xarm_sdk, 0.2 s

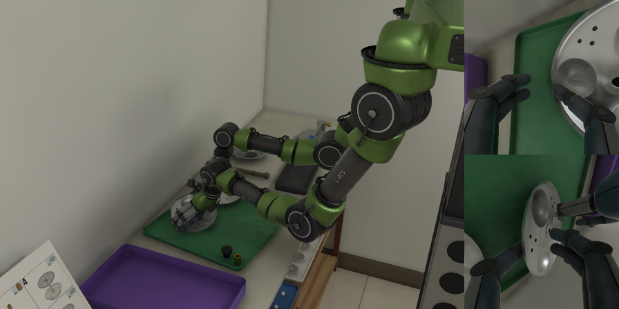R 654 -81 56, 17 71 -69, -7 70 71, 22, tips 0 -20 145, 12 19 146, -12 19 147. L 661 40 36, 56 33 -76, -17 -85 -49, 28, tips 0 23 145, 12 -22 147, -12 -22 147. Base. Camera 1 1229 964, 34 -83 -45, -92 -39 2
right.set_servo_cartesian([654.0, -81.1, 56.3, 134.2, 9.8, 175.9])
right.set_gripper_position(148)
right.move_thumb(0.0, -20.2, 145.5)
right.move_index(11.5, 18.9, 146.4)
right.move_middle(-11.5, 18.7, 146.7)
left.set_servo_cartesian([660.6, 39.6, 36.3, -147.3, -24.7, -26.5])
left.set_gripper_position(189)
left.move_thumb(0.0, 22.8, 145.3)
left.move_index(11.5, -22.3, 146.7)
left.move_middle(-11.5, -22.4, 146.7)
base.move(0.0, 0.0, 0.0)

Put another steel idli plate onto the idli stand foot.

right.set_servo_cartesian([654.2, -81.1, 55.8, 134.2, 9.8, 175.9])
right.set_gripper_position(127)
right.move_thumb(0.0, -20.0, 145.1)
right.move_index(11.5, 10.6, 143.9)
right.move_middle(-11.5, 10.3, 143.7)
left.set_servo_cartesian([660.3, 39.6, 34.3, -147.2, -24.5, -26.5])
left.set_gripper_position(228)
left.move_thumb(0.0, 28.6, 146.4)
left.move_index(11.5, -22.4, 146.7)
base.move(0.0, 0.1, 0.0)
